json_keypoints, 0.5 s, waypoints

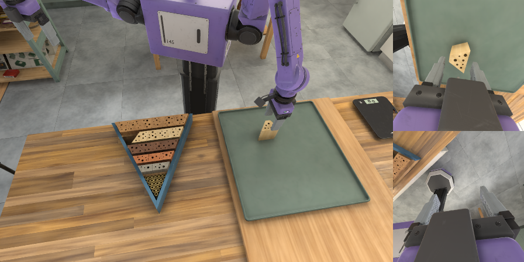R 388 -413 352, 0 0 -100, 0 -100 0, 94. L 318 407 128, 0 0 -100, 90 43 0, 59. Base. Camera 875 287 787, -53 -17 -83, -30 95 0
{"right": {"points": [388.1, -413.1, 471.6, 388.1, -356.1, 351.7, 388.4, -470.1, 351.6]}, "left": {"points": [317.6, 407.1, 247.7, 353.6, 424.3, 127.9, 282.3, 390.0, 127.6]}, "base": [0.0, 0.0, 0.000]}

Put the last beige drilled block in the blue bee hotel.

{"right": {"points": [387.7, -413.1, 471.7, 387.8, -356.0, 351.8, 388.1, -470.0, 351.7]}, "left": {"points": [318.0, 406.8, 222.3, 353.9, 424.1, 102.4, 282.5, 390.1, 102.2]}, "base": [0.0, -0.1, 0.000]}
